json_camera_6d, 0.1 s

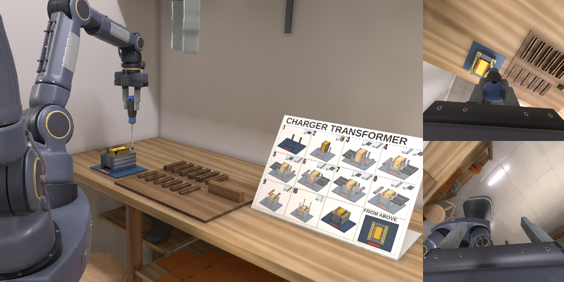R -40 -141 598, -3 97 25, 20 25 -95, 110. L -287 -124 1486, -4 97 23, 94 11 -32, 31. Base. Camera 493, 3 -97 -25
{"right": {"position": [-0.040, -0.141, 0.598], "rotation": [0.979, -0.019, 0.205, 0.203, 0.247, -0.947], "gripper": 0.110}, "left": {"position": [-0.287, -0.124, 1.486], "rotation": [0.339, -0.199, 0.919, 0.940, 0.112, -0.322], "gripper": 0.031}, "base": [0.000, 0.000, 0.000]}

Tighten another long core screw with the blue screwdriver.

{"right": {"position": [-0.040, -0.141, 0.598], "rotation": [0.979, -0.020, 0.205, 0.203, 0.247, -0.947], "gripper": 0.110}, "left": {"position": [-0.287, -0.122, 1.486], "rotation": [0.768, -0.104, 0.631, 0.637, 0.212, -0.741], "gripper": 0.022}, "base": [0.000, 0.000, 0.000]}
